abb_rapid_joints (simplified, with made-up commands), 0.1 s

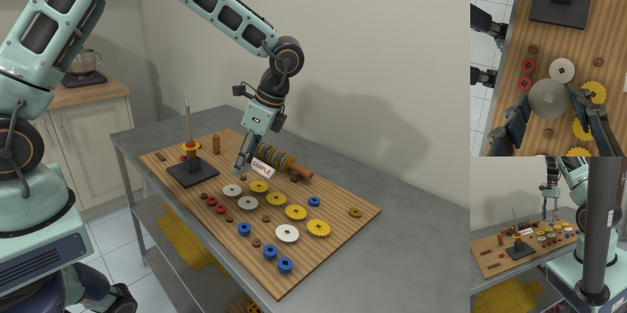R joints -8 36 -39 96 33 73 20, 474 -102 149, -14 26 -95, 89 46 0, 55. Torso joints 394. Base. Camera 92 -548 510, 54 68 -50, 79 -62 1
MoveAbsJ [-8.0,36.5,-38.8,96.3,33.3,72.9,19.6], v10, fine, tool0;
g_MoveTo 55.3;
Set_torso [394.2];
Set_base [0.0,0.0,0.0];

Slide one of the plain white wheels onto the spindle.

MoveAbsJ [-12.9,31.4,-39.2,97.3,30.9,75.8,24.4], v400, fine, tool0;
g_MoveTo 47.6;
Set_base [-0.1,0.0,0.0];
